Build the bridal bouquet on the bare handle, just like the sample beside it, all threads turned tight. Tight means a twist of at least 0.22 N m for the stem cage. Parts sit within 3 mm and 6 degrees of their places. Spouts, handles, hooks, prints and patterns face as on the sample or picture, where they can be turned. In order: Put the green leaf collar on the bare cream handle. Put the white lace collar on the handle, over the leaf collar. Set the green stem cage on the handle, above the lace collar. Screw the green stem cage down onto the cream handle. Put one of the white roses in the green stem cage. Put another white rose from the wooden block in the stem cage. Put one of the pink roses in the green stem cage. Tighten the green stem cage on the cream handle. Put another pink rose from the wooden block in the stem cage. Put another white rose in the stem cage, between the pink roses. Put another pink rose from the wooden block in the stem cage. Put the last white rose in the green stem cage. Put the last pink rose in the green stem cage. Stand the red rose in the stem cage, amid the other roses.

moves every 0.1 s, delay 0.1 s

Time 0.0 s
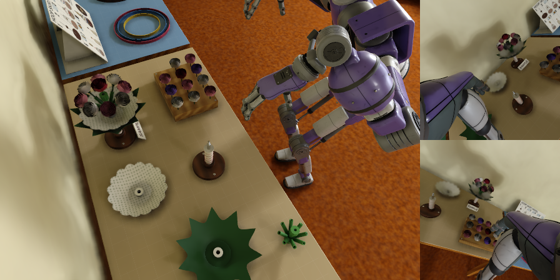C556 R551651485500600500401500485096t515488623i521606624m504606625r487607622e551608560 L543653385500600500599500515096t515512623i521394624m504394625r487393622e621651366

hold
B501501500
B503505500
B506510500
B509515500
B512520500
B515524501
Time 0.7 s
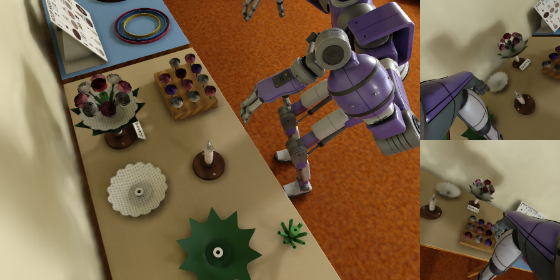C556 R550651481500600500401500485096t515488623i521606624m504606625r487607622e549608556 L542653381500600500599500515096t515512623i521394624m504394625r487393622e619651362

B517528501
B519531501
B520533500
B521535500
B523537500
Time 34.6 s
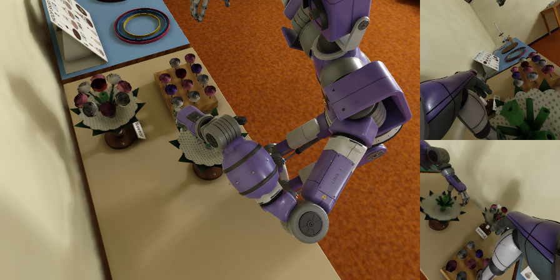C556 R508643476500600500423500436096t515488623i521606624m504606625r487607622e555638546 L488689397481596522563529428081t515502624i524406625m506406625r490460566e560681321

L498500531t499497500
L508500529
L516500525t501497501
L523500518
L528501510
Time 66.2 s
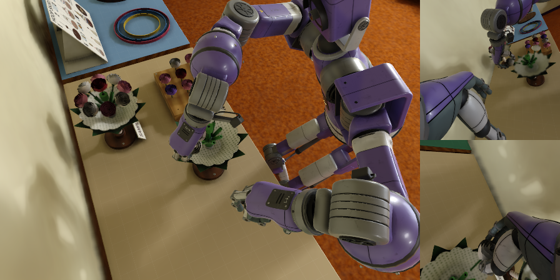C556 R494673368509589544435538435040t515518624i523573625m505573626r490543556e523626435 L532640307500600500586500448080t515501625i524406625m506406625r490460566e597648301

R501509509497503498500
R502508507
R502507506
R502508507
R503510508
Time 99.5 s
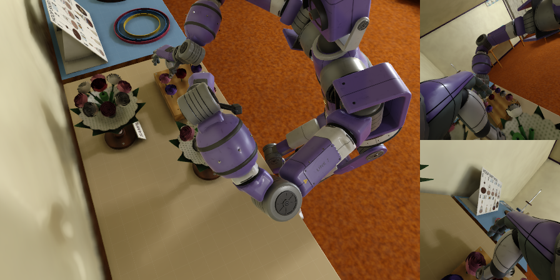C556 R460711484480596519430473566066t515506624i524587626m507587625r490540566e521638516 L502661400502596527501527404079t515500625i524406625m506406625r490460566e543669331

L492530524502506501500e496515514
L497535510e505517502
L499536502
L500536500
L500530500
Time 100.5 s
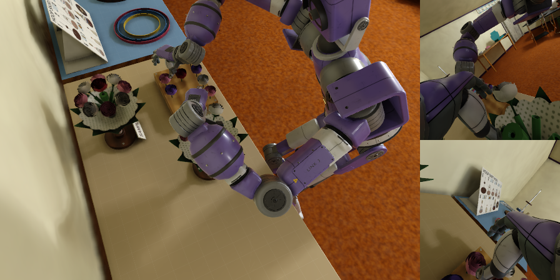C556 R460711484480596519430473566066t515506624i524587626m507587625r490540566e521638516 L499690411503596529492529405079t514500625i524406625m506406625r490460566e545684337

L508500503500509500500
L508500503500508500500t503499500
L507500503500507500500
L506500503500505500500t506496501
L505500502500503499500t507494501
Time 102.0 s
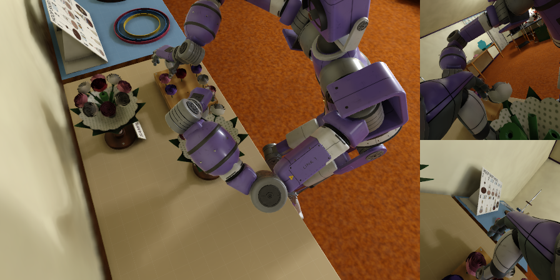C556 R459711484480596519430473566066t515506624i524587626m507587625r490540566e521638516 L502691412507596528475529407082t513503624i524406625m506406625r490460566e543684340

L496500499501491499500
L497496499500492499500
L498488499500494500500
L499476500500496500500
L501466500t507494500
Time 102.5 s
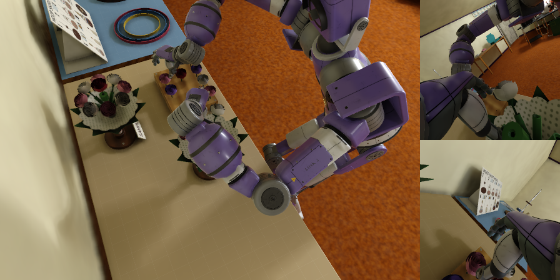C556 R459711484480596519430473566066t515506624i524587626m507587625r490540566e521638516 L499688411503596529487529405078t519499625i524406625m506406625r490460566e543682338

L501460500t502497500
L500458499t493505499e489475500
L502458492500497499500t491507499
L506464479499494499500t492506499
L510471467498492499500
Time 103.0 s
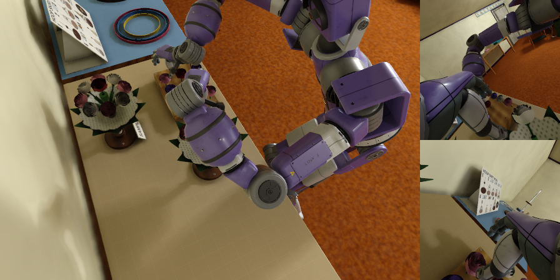C556 R460711484480596519430473566066t515506624i524587626m507587625r490540566e521638516 L500668410503596529490529405077t519498625i524406625m506406625r490460566e539673338

L513481456497489499500
L515488452497488499500
L515490450497488498500
L515490450497488498500
L515490452497487498500e534489471
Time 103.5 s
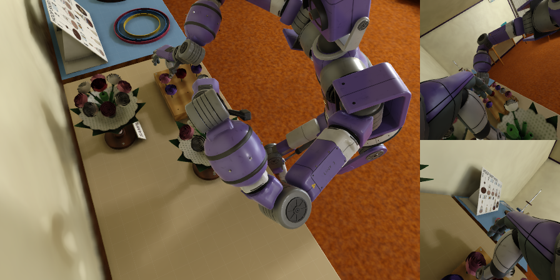C556 R460711484480596519430473566066t515506624i524587626m507587625r490540566e521638516 L507658387500597524510524403080t515501624i524406625m506406625r490460566e550667323

L516489451496486498500
L515489451496486498500
L515490451496486498500
L515490452496485498500
L515489452496484497500
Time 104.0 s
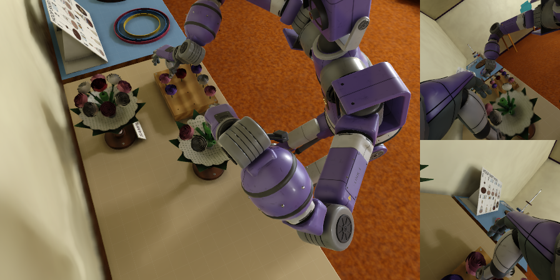C556 R460711484480596519430473566066t515506624i524587626m507587625r490540566e521638516 L515652360497598518535518408080t515501624i524406625m506406625r490460566e569661309

L515489451496483497500
L515489452495483498500
L515489453495483498500
L514489454495483498500
L514490455495483498500
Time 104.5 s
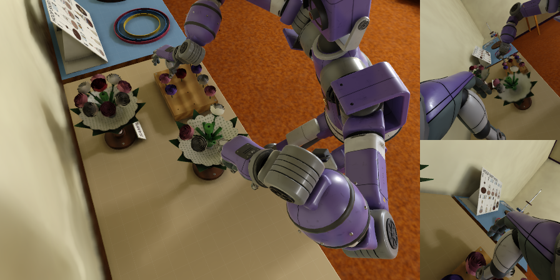C556 R460711484480596519430473566066t515506624i524587626m507587625r490540566e521638516 L523646334497600510563509423080t515501624i524406625m506406625r490460566e587654303

L514490456495483498500
L513490459496484498500
L510492465496487498500
L507494475497490498500
L504497487498494499500
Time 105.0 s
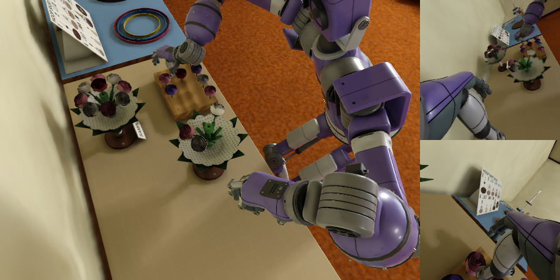C556 R460711484480596519430473566066t515506624i524587626m507587625r490540566e521638516 L531641310499600501584501446080t515501624i524406625m506406625r490460566e596648301

L502499495
hold
hold
R499508500500499500500t500503500i500498500m500497500
R499516500t500505500i500496500m500495500
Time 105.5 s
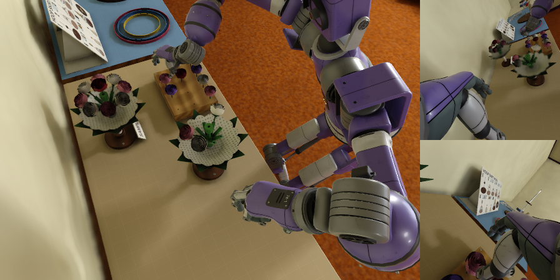C556 R460711484480596519430473566066t515506624i524587626m507587625r490540566e521638516 L532640307500600500586500449080t515501624i524406625m506406625r490460566e596648301

R500521500500498500500i500496500m500495500
R500522499t500504500i500496500m500495500
R500521500t500504500i500495500m500495500
R500516500t500504500m500495500
R499508500t500504500i500495500m500495500
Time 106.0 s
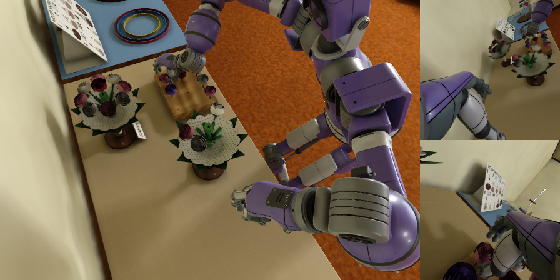C556 R459722483480596518428473564054t515512624i523581626m507580626r490540566e519643515 L532640307500600500586500449080t515501624i524406625m506406625r490460566e596648301

R500503500t500504500i500495500m500495500
Rt500504500i500495500m500495500
Rt500504500i500494500m500495500
Rt500499500i500494500m500499500
Ri500494500
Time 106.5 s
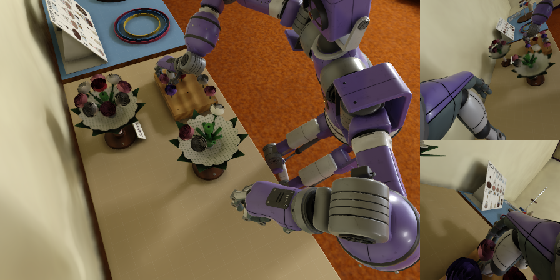C556 R459724483479596518428473564042t515516625i524573626m507574626r490540566e519645514 L532640307500600500586500449080t515501624i524406625m506406625r490460566e596648301

Rt500506499i500498499m500496499
Rt501516498i499495499m500492498r500501498
Rt501517497i499493498m499491497r500500497
Ri499492498r500500497
Rt500516497i499490498m500491497r500500497
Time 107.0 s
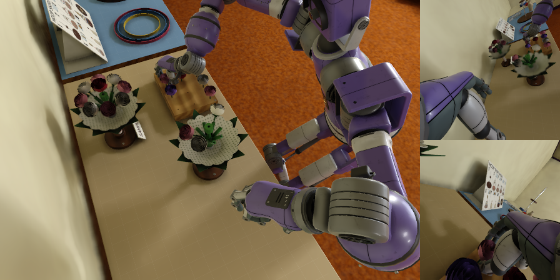C556 R459724483479596518428473564039t516518624i524572626m506573625r490540564e519645514 L532640307500600500586500449080t515501624i524406625m506406625r490460566e596648301

Rt500517497r500500497
Rm500491498
R500498500t501518497r500501497
R500490500m499490497
R500480500t501519496r500501497e503485503
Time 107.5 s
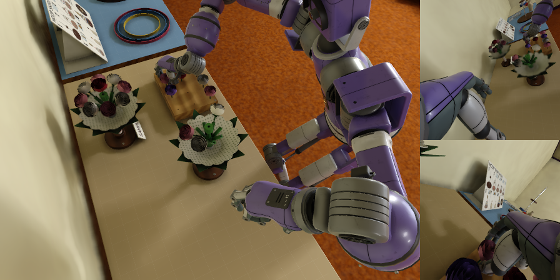C556 R459724484479596518428473564039t515518624i524571625m506572625r490540560e519644514 L532640307500600500586500449080t515501624i524406625m506406625r490460566e596648301

R500468500e506481507
R500457499t502520496r500501498e509479509
R503452495498501499500i499490498m500490497e509477507
R506452489496502497500t501521496r500501499e508475503
R510458480494505495500
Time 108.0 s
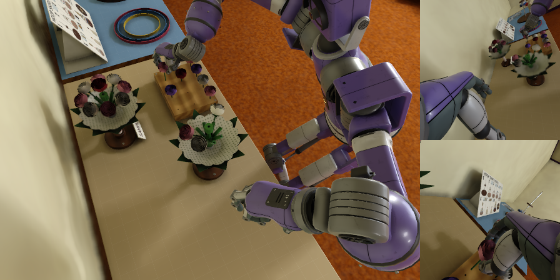C556 R460705482480596517429474565038t515518624i524571625m506572625r490542556e522635518 L532640307500600500586500449080t515501624i524406625m506406625r490460566e596648301

R515466471491507493500t501523495i499489497m500489496
R518470464489508491500r500501500
R519474462488508491500
R520475461487509491500m500489497
R520476461487509490500
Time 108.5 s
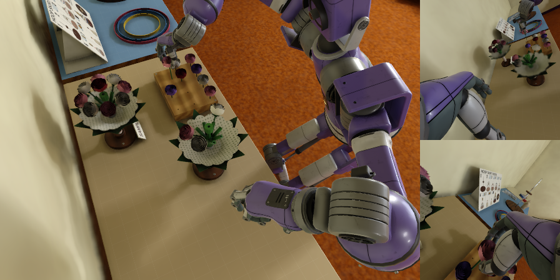C556 R468687466493600502435494576038t515518624i524570625m506572625r490543556e522625512 L532640307500600500586500449080t515501624i524406625m506406625r490460566e596648301

R520476461487508490500
R520476461487508491500e496488481
R520476461488509491500e497488481 Le502498501
R521478462488508491500e496490480
R522483460489507492500
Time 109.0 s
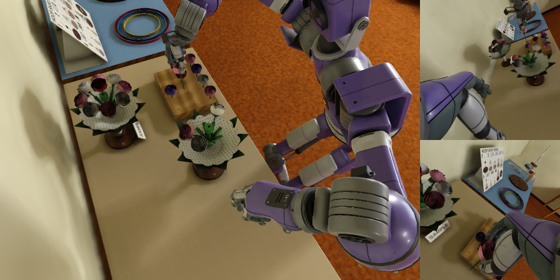C556 R480673444508597478450523583038t515518624i524570625m507572625r490544556e519620502 L532640307500600500586500449080t515501624i524406625m506406625r490460566e596648301

R521488459491506493500
R521496459493505494500
R519503464494504496500
R512510478496502497500
R505513490497501498500
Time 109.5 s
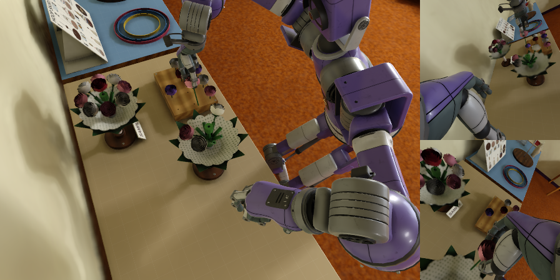C556 R493669421516591461463542583038t515518624i524570625m507572625r490544556e516618490 L532640307500600500586500449080t515501624i524406625m506406625r490460566e597647301

R501509497t503523495
hold
hold
hold
R501505497
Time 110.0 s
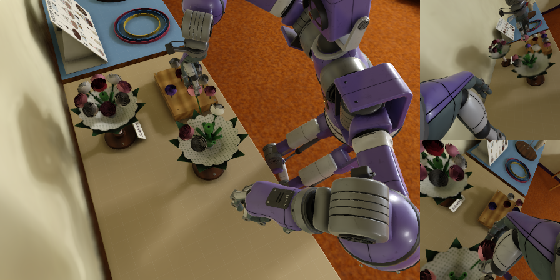C556 R493672419517590459464544582038t516518624i524570625m507572625r490544556e515620490 L532640307500600500586500449080t515501624i524406625m506406625r490460566e597647301

R503509493499501500500
R504510491
R503508492
R502508493
R502508494e500498495
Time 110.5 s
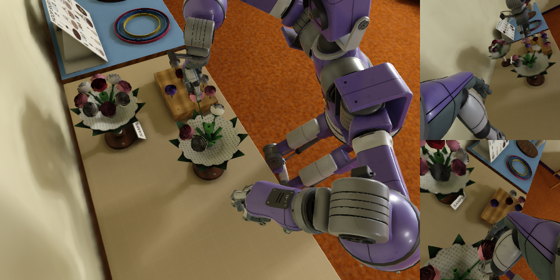C556 R495676416517589458465545582038t516518624i524570625m507572625r490544556e514621487 L532640307500600500586500449080t515501624i524406625m506406625r490460566e597647301

R503508494e499501495
R504509492e498503494
R504511490
R504512489
R505512490
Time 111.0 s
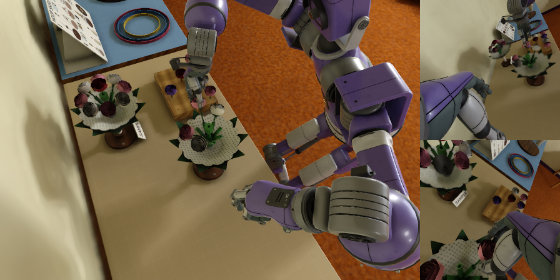C556 R496680413517589459465545582038t516518624i524570625m507572625r490544556e513622484 L532640308500600500586500449080t515501624i524406625m506406625r490460566e597647301

R505510491
R503507494
hold
hold
R500500500500500500500
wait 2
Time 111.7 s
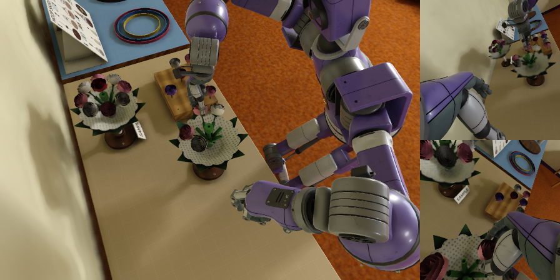C556 R497684410517590459465544582038t516518624i524570625m507572625r490544556e513624481 L532640307500600500586500449080t515501624i524406625m506406625r490460566e597647301

hold
R500500500
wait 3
Rt501522495i498490498
Rt500510498i499495499m500495498
Rt500499500i501500500m500500501
Ri500501500m500501500
Rt500499500i500502500m500502500
Rt500499500i500502500m500502500
Rt500497500i500503500m500503500
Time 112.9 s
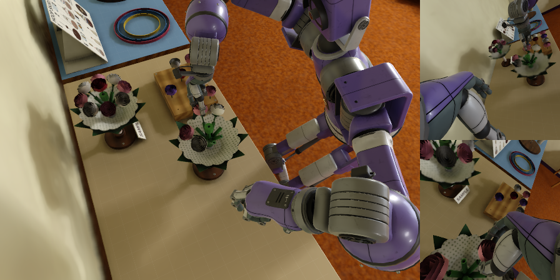C556 R497684410517590459465545582043t516516624i524573625m507575625r490544556e513624481 L532640307500600500586500449080t515501624i524406625m506406625r490460566e597647301

Rt500492500i500510500m500509500r500498504
Rt500490500i500513500m500512500r500499505
Rt500493500r500499505
Rr500499505
Ri499502500r500499504
Rr500499504
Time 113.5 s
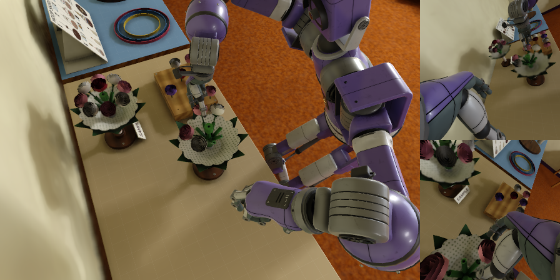C556 R497684410517589459465545582065t516506624i524586625m507587626r490542562e513624481 L532640307500600500586500449080t515501624i524406625m506406625r490460566e597647301

hold
hold
hold
hold
R499496503
R497489508
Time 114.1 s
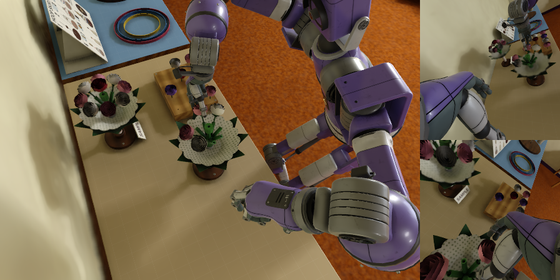C556 R497684410517590459465545582066t516506624i523587625m507587626r490541566e513624481 L532640307500600500586500449080t515501624i524406625m506406625r490460566e597647301

R495478514501501500500
R495467520503503500500
R498466529506505501500
R501475538509508501500
R502493544512510501500
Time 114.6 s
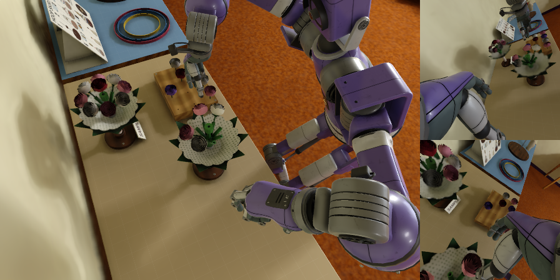C556 R495670421513592463469539587066t516506624i523587625m507587626r490541566e516618488 L532640307500600500586500449080t515501624i524406625m506406625r490460566e597647301

R503510546512510501500e507497521
R503522546512510501500
R503527544512510501500e504505519
R503530544512510502500e506500516
R502529543511509502500e506500516
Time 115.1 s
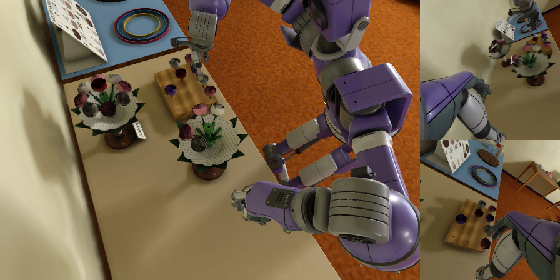C556 R497681449505599484488516598066t516506624i523587625m507587626r490541566e520617501 L532640307500600500586500449080t515501624i524406625m506406625r490460566e597648301

R503529542511509501500
R503530543511509501500
R502531544511509501500
R502529542511509501500
R503531537510508501500e499515508
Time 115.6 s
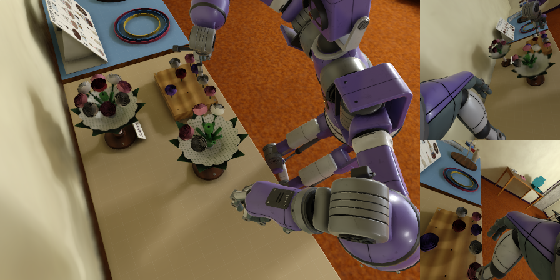C556 R498696473502600503505497600066t516506624i523587625m507587626r490541566e521624510 L532640307500600500586500449080t515501624i524406625m506406625r490460566e597647301

R502535530508507501500e497517505
R501532518505504501500e495516500
R500526508
R500515501
R500506499
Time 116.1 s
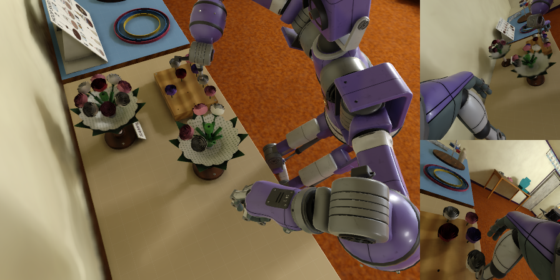C556 R498711482501599511511488599066t516506624i523587625m507587626r490541566e519631511 L532640307500600500586500449080t515501624i524406625m506406625r490460566e597647301

hold
hold
R500507500t499504500i500497500m500497500
R499515500t499505500i500495500m500495500
R499521500t500505500
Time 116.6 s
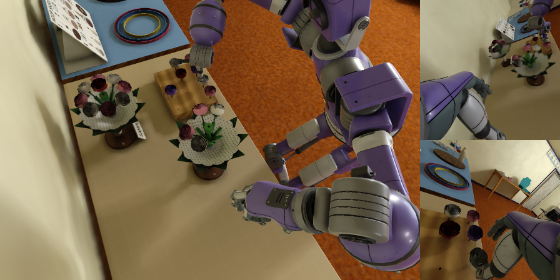C556 R498713482501599511511489599063t515507624i523586625m507586626r490541566e519632510 L532640307500600500586500449080t515501624i524406625m506406625r490460566e597647301

R499523499t500505500i500495500m500495500
R500521499t500504500i500495500m500495500
R500516500t500504500i500495500m500494500
R500509500t500504500i500495500m500494500
Rt500504500i500495500m500494500
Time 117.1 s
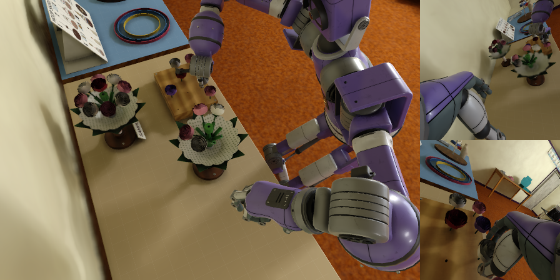C556 R498724482501599511511488599047t515515624i523577625m507576626r490541566e516638508 L532640307500600500586500449080t515501624i524406625m506406625r490460566e597647301

Rt500504500i500495500m500494500
Rt500504500i500495500m500499500
Rt500501500i500499500m500498499
Rt500509499i500496499m499494498r500500499
R500498500t501517497i499492498m499490497r500500497
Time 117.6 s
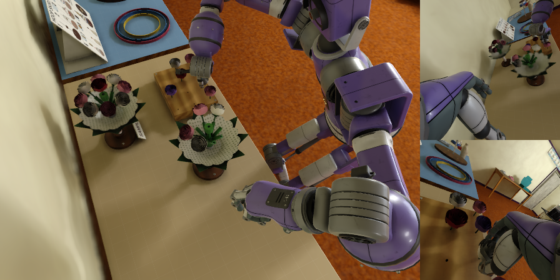C556 R498724482501599511511489599043t515517625i524574626m507574626r490541566e516638508 L532640307500600500586500449080t515501624i524406625m506406625r490460566e597647301

R500489500t502522495i499489497m499488496
R500477500i499490498r500500497
R500463500t501519496m500489497r500500497e508476506
R500453499t501515497i499493499m500491498
R498449493498496498500r500500497
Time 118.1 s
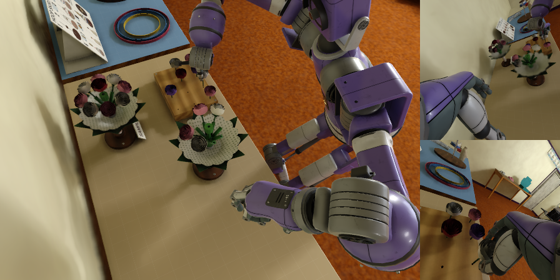C556 R498712482501599511511489599039t515518624i524572625m506573625r490541561e518633510 L532640307500600500586500449080t515501624i524406625m506406625r490460566e597647301

R495450486496491497500t501518497i499491499m500490498
R493458479494487496500t501520496i499490498m500489497r500501497
R492468474492485495500t501523495m500488496
R491474472491484494500t500516497i499493498m500492497r500501498
R491477471491483494500r500501498
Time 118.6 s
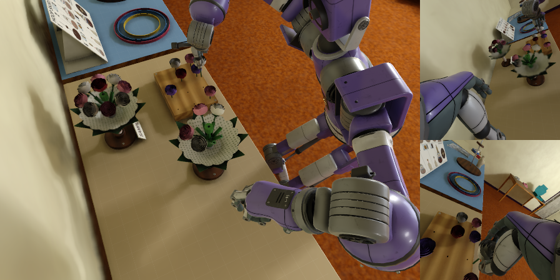C556 R495689472506600501490499600039t515518624i523572625m506572625r490542557e523621511 L532640307500600500586500449080t515501624i524406625m506406625r490460566e597647301

R491479472491484495500m500492498e501489492
R491479472491484495500t501516497r500501499
R491478471491483495500
R491479472491484495500
R491479472491484495500
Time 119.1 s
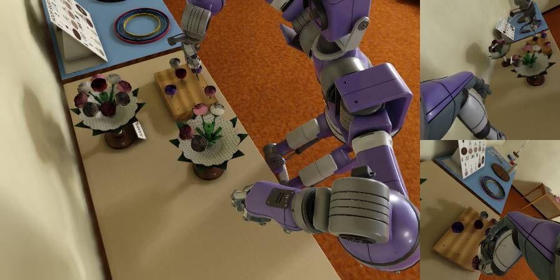C556 R491678456518598489461517590040t515518624i523572625m507573626r490543556e522616506 L532640307500600500586500449080t515501624i524406625m506406625r490460566e597648301

R491479472491483495500
R491479472491483495500
R491479471491484495500
R491479471490484495500
R491480469490484495500e496496483
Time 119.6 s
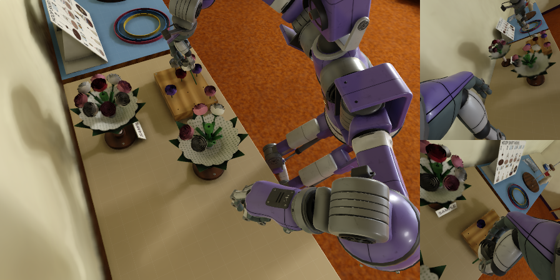C556 R486665438534592480437538568040t515518624i523572625m507573626r490543555e520615498 L532640307500600500586500449080t515501624i524406625m506406625r490460566e597648301

R489481465491484495500
R487482459491484495500
R486488454492486496500t502517497m500491497
R486494450493488496500t502520496i499492499m500489497
R488505454494490497500t502522495i499490498
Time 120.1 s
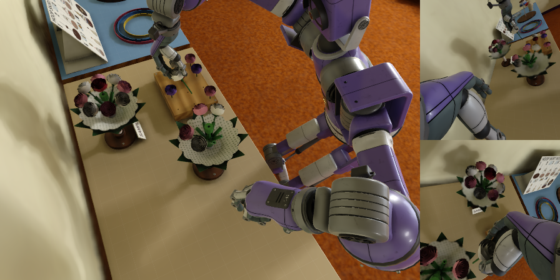C556 R480657418547585478426552543040t515518624i523572625m507573625r490543555e516615484 L532640307500600500586500449080t515501624i524406625m506406625r490460566e597647301

R490516461495491498500t502523495m499488497
R495526477497494499500
R499531492498497500500
R501528499498499500500t502519496i499491498m500490497
R501521500499499500500t501516497i499493499m500491497
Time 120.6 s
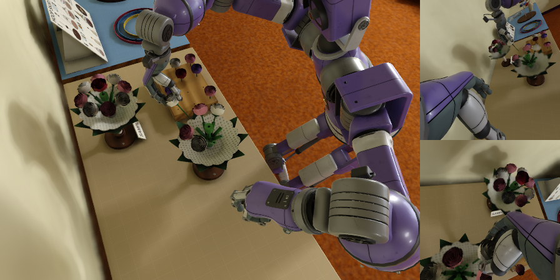C556 R478668404553582479424557531039t515518624i523572625m506573626r490543555e513622469 L532640307500600500586500449080t515501624i524406625m506406625r490460566e597647301

R501513500
hold
hold
hold
R503504499498501499500
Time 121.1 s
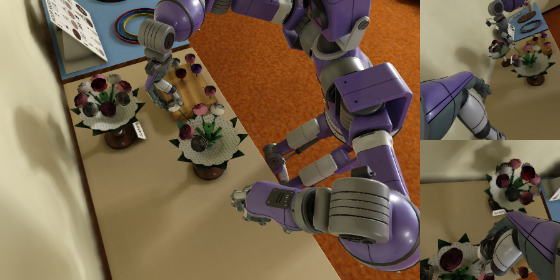C556 R478672404553582479424557530040t515518624i523572625m506573626r490543555e512625471 L532640307500600500586500449080t515501624i524406625m506406625r490460566e597647301

R507509497497502498500
R508511497498501498500e499503505
R507509497499501498500e500501503
R507507497
R507508498
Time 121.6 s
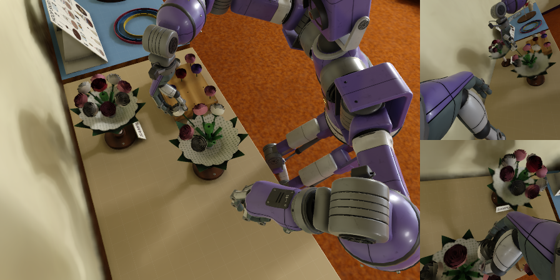C556 R481677402555580475426560530040t515518624i523572625m506573626r490543555e511627473 L532640307500600500586500449080t515501624i524406625m506406625r490460566e597647301

R507509497
R508510497
R509511496
R511512496t501518496i499492498
R511512495t501521496i499490498m500489497
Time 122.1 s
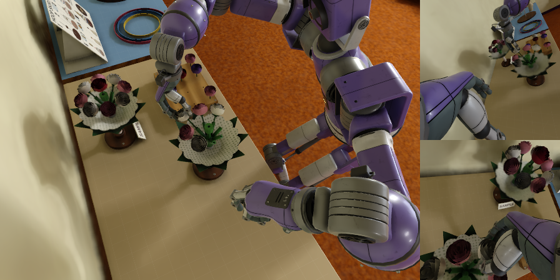C556 R485681401555580475426560530040t515518624i523572625m506573625r490543555e511628474 L532640307500600500586500449080t515501624i524406625m506406625r490460566e597647301

R509511496t501523495
R506507497i499490498
hold
R503502499
hold
R500500500
hold
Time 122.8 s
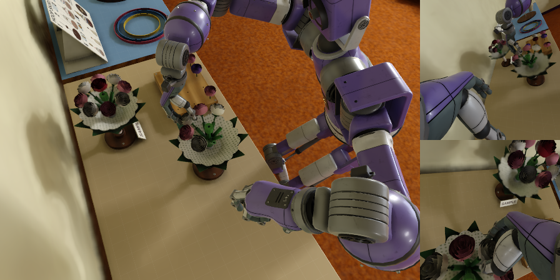C556 R488684400555580475426560530039t515518624i524572625m506573625r490543555e511629474 L532640307500600500586500449080t515501624i524406625m506406625r490460566e597647301

hold
hold
R500500500
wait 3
Rt502521496
Rt501510498i499495499m500495498
Rt500499500i500501500m500500501
Rm500501500
Rt500499500i500502500m500502500
Rt500499500i500502500m500502500
Rt500497500i500503500m500503500
Rt500492500i500509500m500509500r500498504
Rt500490500i500512500m500512499r500497506
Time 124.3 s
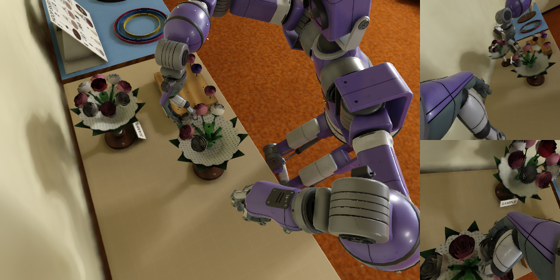C556 R488684400555580475426561530047t515514624i524576625m507577626r490543556e511630474 L532640307500600500586500449080t515501624i524406625m506406625r490460566e597647301

Rt500493500r500497507
Rr500499506
Rm500501500r500500504
Rr500501503
hold
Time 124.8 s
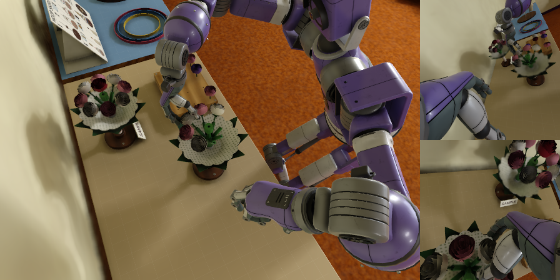C556 R488684400555580475426561530066t515506624i524587625m507588625r490540564e510630474 L532640307500600500586500449080t515501624i524406625m506406625r490460566e597647301

Rr500500501
R497496501
R492489503
R490478508501503501500
R492468513504509501500
